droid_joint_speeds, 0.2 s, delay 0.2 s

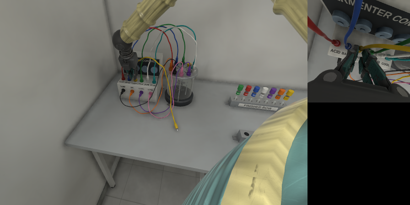R joints 124 -3 32 84 -63 -46 93, 879 45 168, 33 -17 -93, -47 -88 -1, 12. Torso joints 662. Base. Camera 134 133 602, 73 -20 -66, -27 -96 -1

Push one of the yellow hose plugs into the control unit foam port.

[-0.03, -0.02, -0.02, 0.00, -0.02, 0.03, 0.03, 1.00, 0.001, 0.000, 0.000, 0.00]
